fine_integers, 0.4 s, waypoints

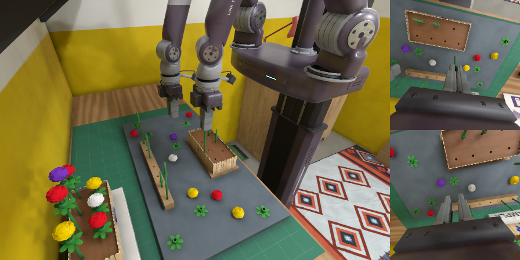R 426 -110 183, 0 1 -100, 1 100 1, 18. L 383 67 220, 0 0 -100, 2 100 0, 5. Base. Camera 643 525 564, -36 -74 -57, -90 44 0
42649,-10960,18336,172,31407,141,1796,38283,6697,21996,268,31370,-16,474,0,0,0

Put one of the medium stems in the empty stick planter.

51929,-7487,18942,170,31339,64,1796,34730,7437,19476,271,31459,-13,0,-2,-1,-3
